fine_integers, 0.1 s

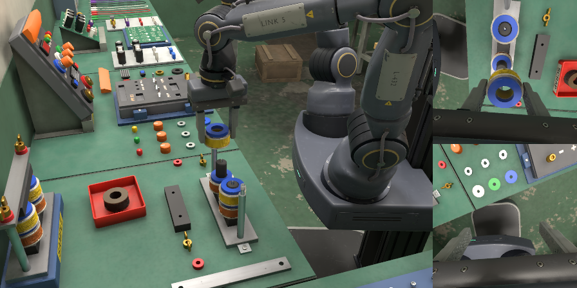R 359 -112 234, 0 0 -100, 0 -100 0, 110. L 394 204 171, 0 0 -100, 95 30 0, 55. Base. Camera 378 906 604, 2 -84 -55, -100 -2 0
35947,-11211,23357,31415,7,-36,11000,39424,20399,17120,18555,25299,7,5541,0,0,0

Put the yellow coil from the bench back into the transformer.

36009,-11208,23334,31413,6,-16,11000,38561,21019,15068,18573,25315,5,4543,8,-12,-2
